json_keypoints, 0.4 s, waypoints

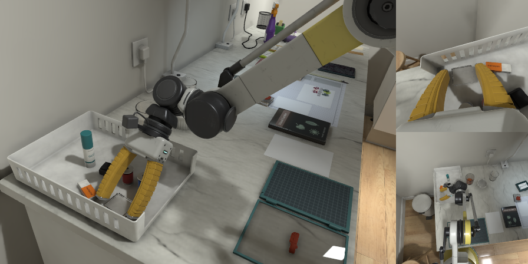R 429 544 21, -45 55 -71, 77 64 0, 67. Camera -25 560 509, 78 -30 -55, -31 -95 9
{"arm": {"points": [483.6, 478.7, 105.5, 396.0, 516.5, 20.8, 462.8, 571.8, 20.8]}}

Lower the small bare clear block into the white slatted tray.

{"arm": {"points": [495.4, 464.0, 181.2, 407.8, 502.0, 96.6, 474.5, 557.2, 96.7]}}
